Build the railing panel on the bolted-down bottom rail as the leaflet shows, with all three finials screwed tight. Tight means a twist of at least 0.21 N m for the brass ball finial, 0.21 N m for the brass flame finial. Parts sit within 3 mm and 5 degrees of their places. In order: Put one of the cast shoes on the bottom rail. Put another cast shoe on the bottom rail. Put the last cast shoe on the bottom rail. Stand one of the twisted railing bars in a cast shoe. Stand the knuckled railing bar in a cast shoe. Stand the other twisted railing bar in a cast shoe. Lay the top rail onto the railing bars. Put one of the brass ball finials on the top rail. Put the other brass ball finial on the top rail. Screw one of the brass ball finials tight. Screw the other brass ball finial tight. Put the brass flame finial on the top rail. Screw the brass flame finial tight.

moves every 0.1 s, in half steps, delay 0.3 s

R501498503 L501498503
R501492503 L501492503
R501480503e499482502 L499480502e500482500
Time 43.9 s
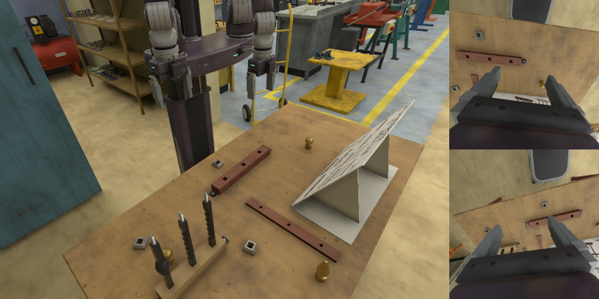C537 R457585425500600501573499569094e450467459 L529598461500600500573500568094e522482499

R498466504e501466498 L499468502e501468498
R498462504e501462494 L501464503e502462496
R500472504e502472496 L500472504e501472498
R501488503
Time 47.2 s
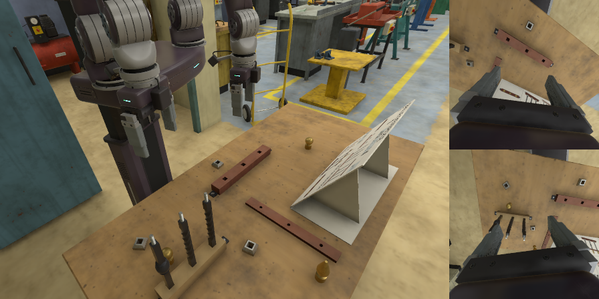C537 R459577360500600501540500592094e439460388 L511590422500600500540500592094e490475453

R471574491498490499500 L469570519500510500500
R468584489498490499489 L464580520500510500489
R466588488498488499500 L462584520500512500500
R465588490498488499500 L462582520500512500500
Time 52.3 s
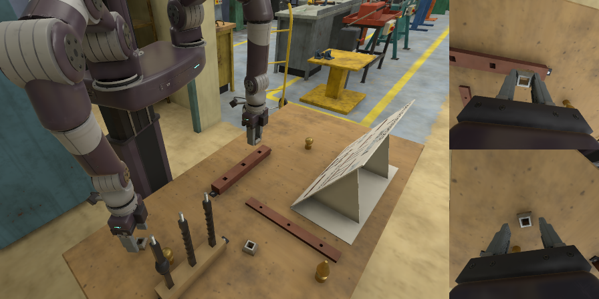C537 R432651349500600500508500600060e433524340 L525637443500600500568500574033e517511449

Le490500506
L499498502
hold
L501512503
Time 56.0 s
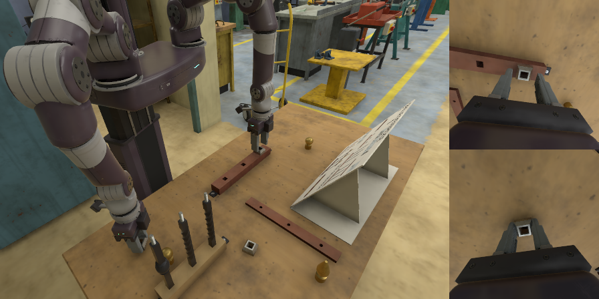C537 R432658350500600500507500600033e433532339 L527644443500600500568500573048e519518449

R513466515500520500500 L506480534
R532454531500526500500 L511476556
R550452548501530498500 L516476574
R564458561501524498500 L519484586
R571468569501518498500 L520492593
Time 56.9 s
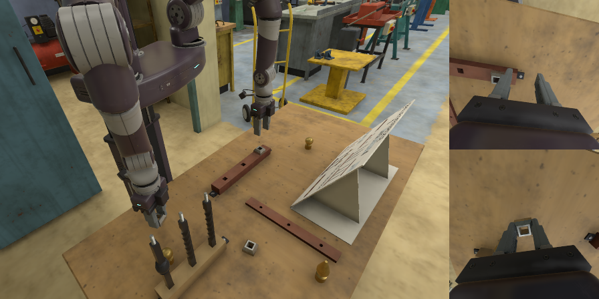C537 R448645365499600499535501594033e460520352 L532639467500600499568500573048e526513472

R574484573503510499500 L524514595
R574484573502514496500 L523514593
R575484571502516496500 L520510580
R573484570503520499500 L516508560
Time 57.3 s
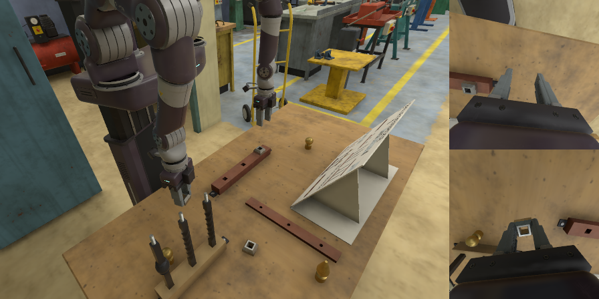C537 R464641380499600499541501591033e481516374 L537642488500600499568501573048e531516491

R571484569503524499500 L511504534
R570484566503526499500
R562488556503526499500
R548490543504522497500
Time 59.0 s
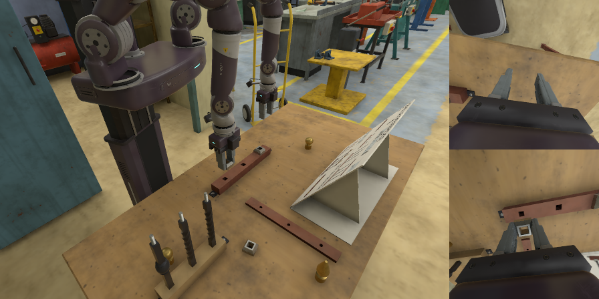C537 R493636406500600500568500574033e492509406 L541645504500600500568500573048e532518503

R481550498
R486556498
R495550497
R498536499
R498522499
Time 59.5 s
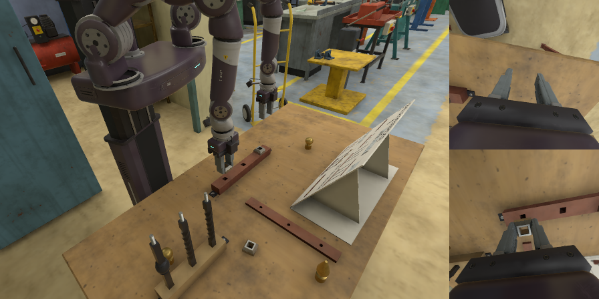C537 R491643406499600500568500574033e494518406 L541645504500600500568500573048e532518503

R497508501
hold
hold
hold
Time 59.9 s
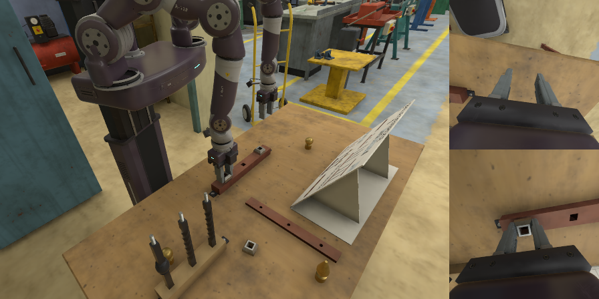C537 R491651406499600500568500574033e495524406 L541645504500600500568500573048e532518503

R498500499501500498515
hold
hold
hold
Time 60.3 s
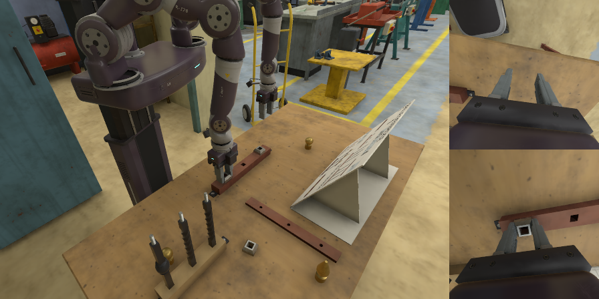C537 R491651406500600500568500574038e495524406 L541645504500600500568500573048e532518503

R496486498
R496464498
R502448487500510500504
R509444467500530500500
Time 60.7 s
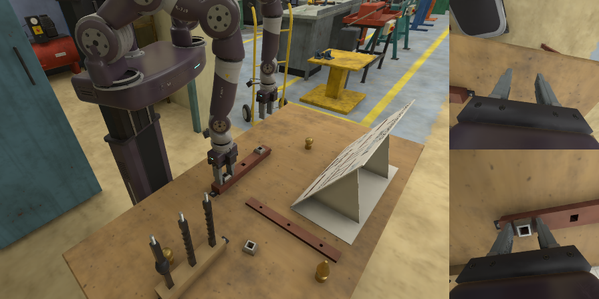C537 R491650406500600500568500574048e495523406 L541645504500600500568500573048e532518503

R517456441500548500505 L496496498
R525478419500558500500
R528496407500562500504
R528506403500560500500
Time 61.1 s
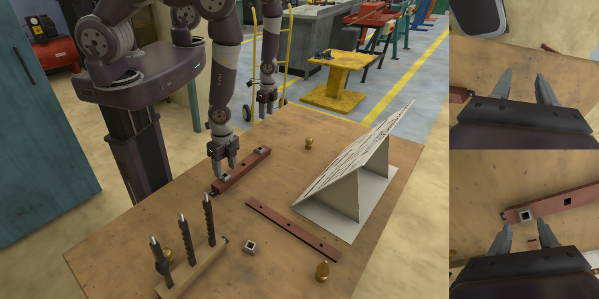C537 R493639400501600500581499558056e492512399 L541645505500600500568500573048e532518503

R528512403500556500500
R527514405500556500500
R527516406501554498500
R527520405498554499500
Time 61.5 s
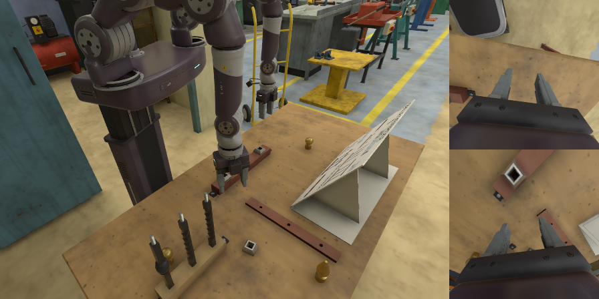C537 R500640379500600500598500517060e490513383 L541644504500600500568500573048e532518503

R525524406498552499500
R525528406498550499500
R520528415498544499500
R515526432498534499500
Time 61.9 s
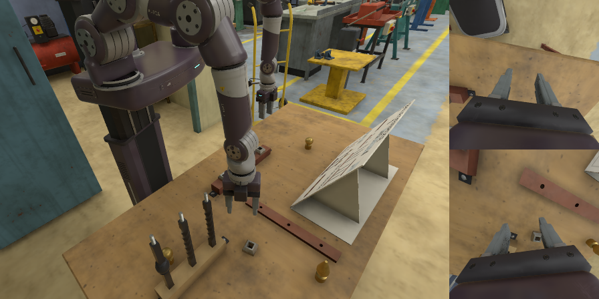C537 R506645359500600501597500477060e488521370 L541644504500600500568500573048e532518503

R508518455498522499500
R503506479498510499500
hold
hold
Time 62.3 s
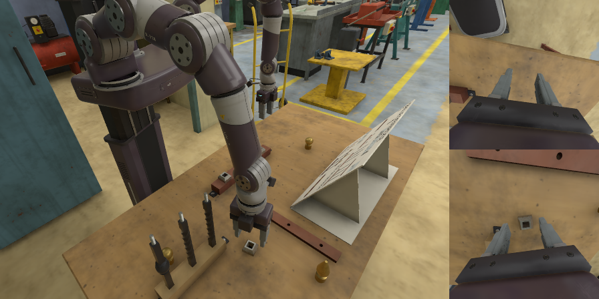C537 R509650345500600501588501453060e486530363 L541644504500600500568500573048e532518503

hold
hold
R495518502
R489536504500498500488
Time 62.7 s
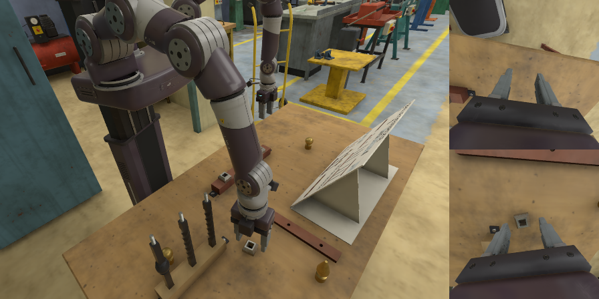C537 R510650344500600500588500452060e486530362 L541644504500600500568500573048e532518503

R492536503
R497526501
R497514501
hold
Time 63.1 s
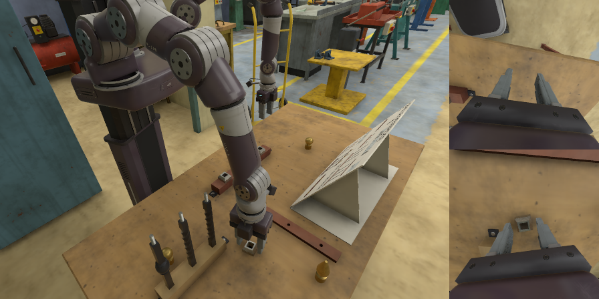C537 R509656344500600500588500453048e486535362 L541644504500600500568500573048e532518503

hold
hold
hold
hold
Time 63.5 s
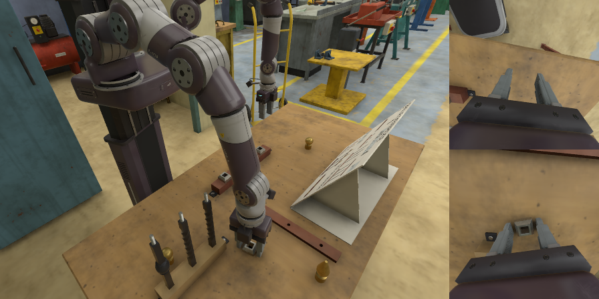C537 R509658344500600500588500453048e486537362 L541644504500600500568500573048e532518503

R499498502501500498460
R499498502501500498460
R498498499500500500466
hold
R498486510500492500500
R499460526500482500500
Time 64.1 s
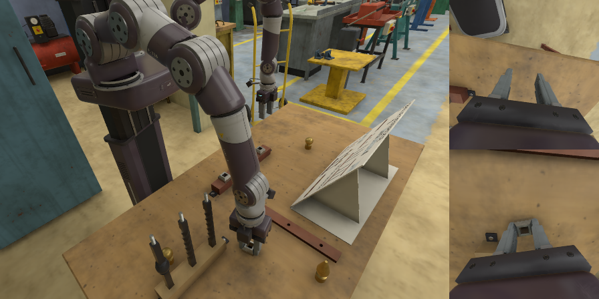C537 R509658344501600500588500453033e485537362 L541644504500600500568500573048e532518503

R500446551500470500500
R500448580500456500500
R499458595500450500500
R498468603502450501500
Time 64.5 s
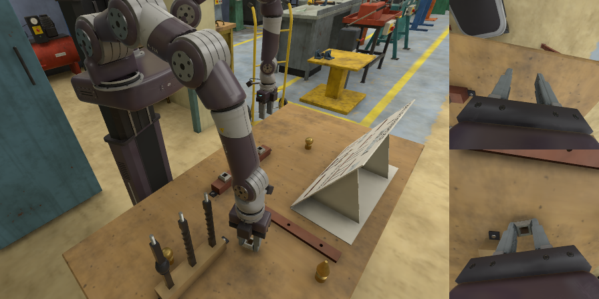C537 R509655347501600500591499459033e486533363 L541644504500600500568500573048e532518503

R498476607502452501500
R498480607500452500500
R496482607500452500500
R496482607502454501500
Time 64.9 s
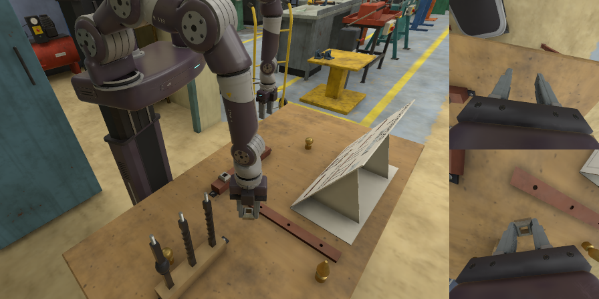C537 R509645369501600500600499497033e492519379 L541644504500600500568500573048e532518503

R498482607502454501500
R496482607500454500500
R496484607500454500500
R498484607500454500500
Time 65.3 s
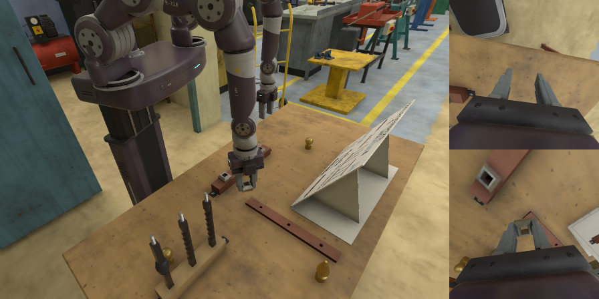C537 R508641392501600500595499532033e495515397 L541644504500600500568500573048e532518503

R498484598500456500500
R497486581500464500500
R497492554502478501500
R498496523502490501500
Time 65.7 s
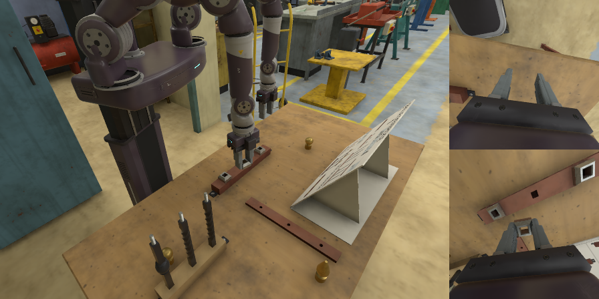C537 R508638415501600500578500563033e494511416 L541644504500600500568500573048e532518503

hold
hold
hold
R498522499
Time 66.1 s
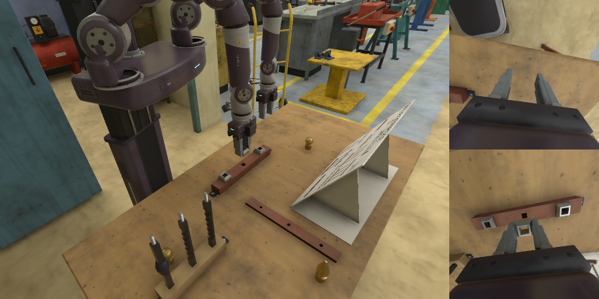C537 R508637425500600500568500573033e494511422 L541644504500600500568500573048e532518503

R498548499
R498554499
R498548499
R498534499
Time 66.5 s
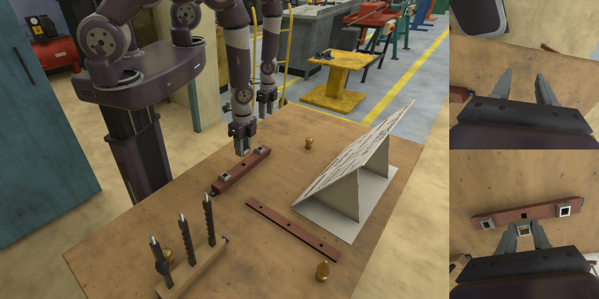C537 R508641424500600500568500573033e495516422 L541644504500600500568500573048e532518503

R498520499
R496508498
hold
hold
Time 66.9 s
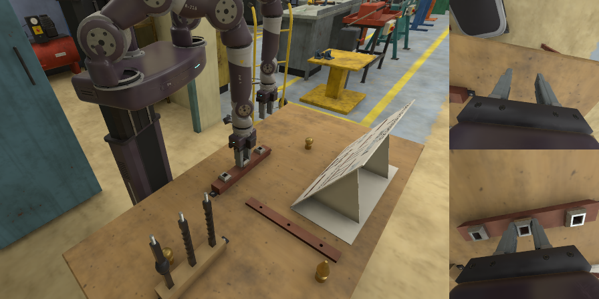C537 R508650424500600500568500573033e496524422 L541644504500600500568500573048e532518503

R498500499500500500515
hold
hold
hold
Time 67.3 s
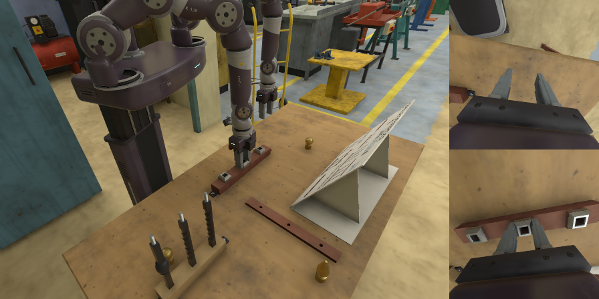C537 R508651424500600500568500573033e496525422 L541644504500600500568500573048e532518503

R498494499
R498476499
R496454498500500500497
R492444489
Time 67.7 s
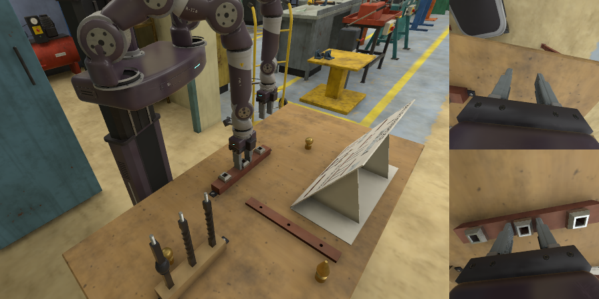C537 R508651424500600500568500573048e496524422 L541644504500600500568500573048e532518503

R487442476500502500500
R480436457
R473434441500502500495
R466438431500504500500
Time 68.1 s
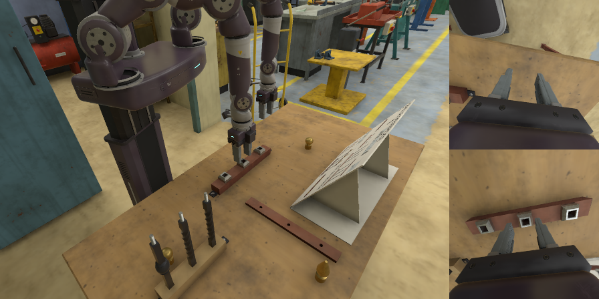C537 R507639422501600500568499573045e494513420 L541645504500600500568500573048e532518503

R463444425499504502500e469446439
R462446422e463450438
R462448422499502502500
R462450420499504502500
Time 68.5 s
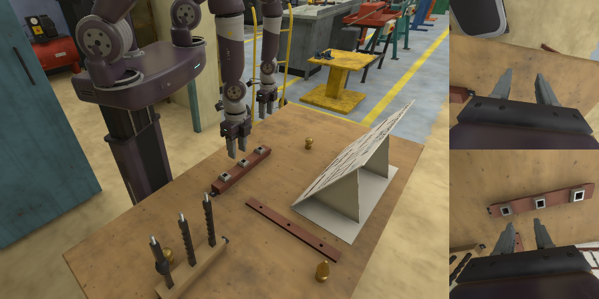C537 R501626408501600500570499571040e488500408 L541645504500600500568500573048e532518503

R461452418
R463452419500504500500
R463452419 L498498499
R461454418499502502500
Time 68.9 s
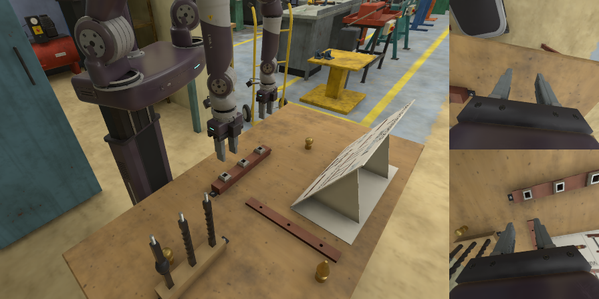C537 R493615391501600500571500570040e480489395 L541645504500600500568500573048e532518503

R461454418499502502500
R466456413497504501500
R467460411
R472466409
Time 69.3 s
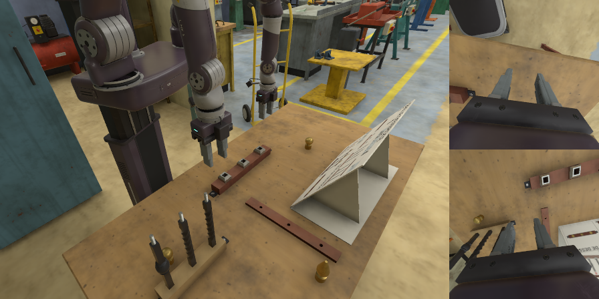C537 R486605374501600501573499569040e468480384 L541644504500600500568500573048e532518503

R479474408499496502500
R487484419499490502500
R495494436498488504500
R497498463
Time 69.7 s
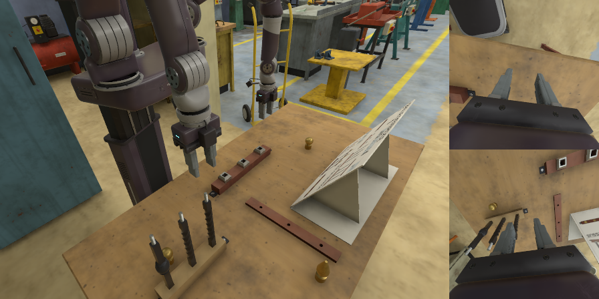C537 R480597355501600501572499569040e459477375 L540644504500600500568500573048e532518503

R499498488497498501500
hold
hold
R497500501
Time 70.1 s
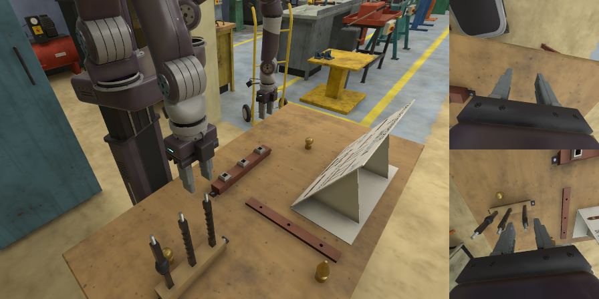C537 R480597346500600500569500573040e458478371 L541644504500600500568500573048e532518503

hold
hold
R497500501
hold
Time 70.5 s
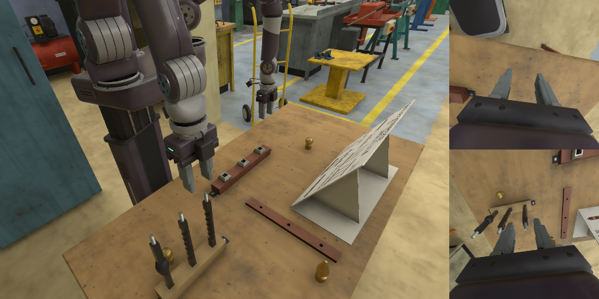C537 R480597346500600500569500573040e458478371 L541644504500600500568500573048e532518503

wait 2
R511524490
R523550480
R517560482501500498500
R506556492501500498494
